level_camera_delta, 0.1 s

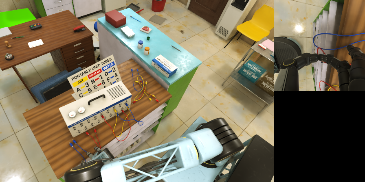R -134 1280 320, -20 97 16, -64 -26 72, 0, tips 0 -14 158, 30 95 176, 0 4 162, -30 94 177. Base. Camera 1303, 8 80 59, 100 -9 0

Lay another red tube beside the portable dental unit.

R509500486t500507496i500500500m500487491r500500500 B500500500
